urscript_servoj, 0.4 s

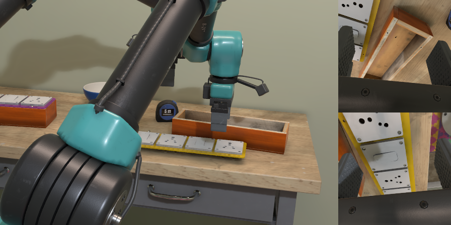R joints -15 49 89 -26 51 -76, 693 -118 108, 0 0 -100, -94 -33 0, 94. L joints -19 53 70 -21 66 -31, 743 74 182, -1 0 -100, 87 50 0, 94. Camera -400 -595 506, 82 48 -31, 51 -86 3
servoj([-0.2654, 0.8494, 1.5588, -0.4500, 0.8814, -1.3283]) # right
rq_move(0) # right
servoj([-0.3355, 0.9190, 1.2274, -0.3625, 1.1463, -0.5367]) # left
rq_move(0) # left

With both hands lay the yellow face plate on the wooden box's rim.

servoj([-0.2663, 0.8506, 1.5561, -0.4471, 0.8844, -1.3291]) # right
servoj([-0.3188, 1.1659, 0.8270, -0.3450, 1.2817, -0.8974]) # left
